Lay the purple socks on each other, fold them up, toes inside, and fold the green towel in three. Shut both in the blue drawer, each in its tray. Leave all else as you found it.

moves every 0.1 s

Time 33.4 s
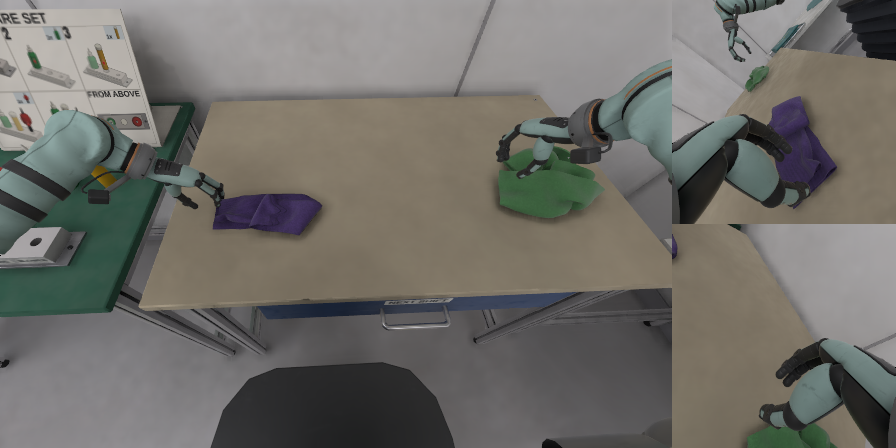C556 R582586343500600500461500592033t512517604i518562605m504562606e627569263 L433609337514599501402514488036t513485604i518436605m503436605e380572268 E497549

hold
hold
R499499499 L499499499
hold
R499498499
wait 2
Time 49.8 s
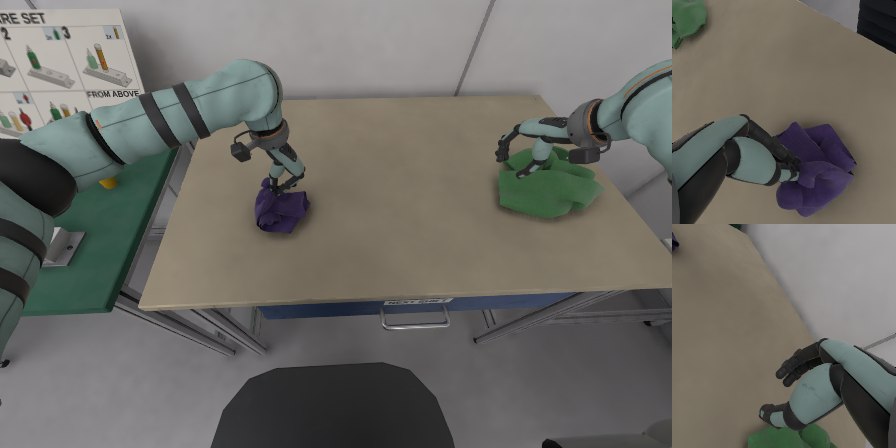C556 R582586342500600500461500592033t512517604i518562605m504562606e626569263 L470603342452588494413452490000t512468606i519459605m504459606e413554300 E497549

L529519500499501509500m500511494
L521518499500501506500
L513513499501500503500
L507507499
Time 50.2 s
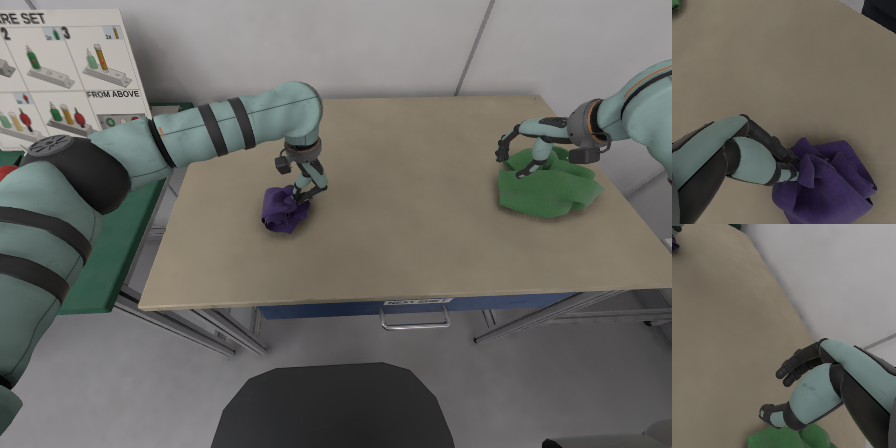C556 R581586342500600500461500592033t512517604i518562605m504562606e626569263 L480611342443582493419442491000t512468606i519458605m504459606e426556304 E497549

hold
hold
L499499499500500500500
hold
hold
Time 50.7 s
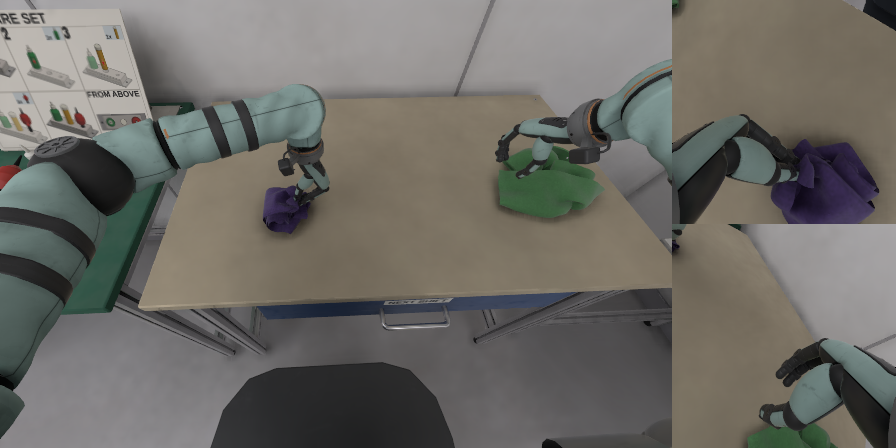C556 R581586342500600500461500592033t512517604i518562605m504562606e626569263 L481612342443582493419442491000t512468606i519458605m504459606e427556304 E497549

Lt503473489i497515493m501508495
Lt502488495i499501499m500498498
Lt501506498i500488500m499488500
Lt500514499i500485501m498486500
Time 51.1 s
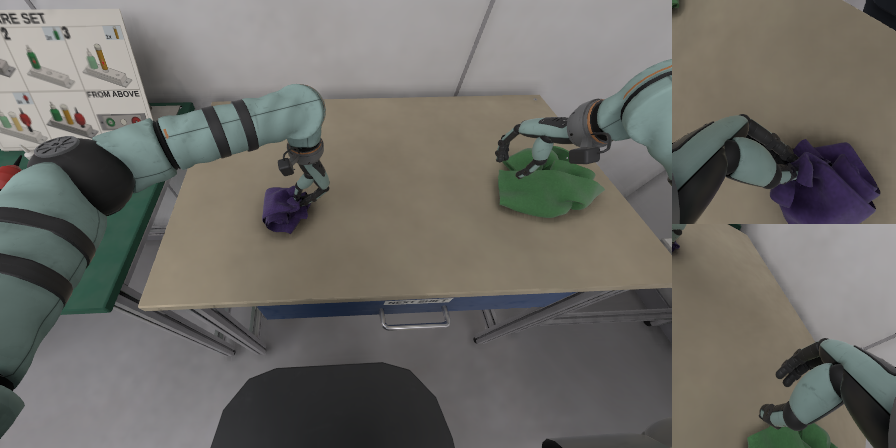C556 R581586342500600500461500592033t512517604i518562605m504562606e626569263 L481612342443582493419442491002t512467604i519453606m504452606e427556304 E497549

Lt501516499i499481500m499485499
Lt500512500i499489499
Lt500504500i499497499m500496499
hold
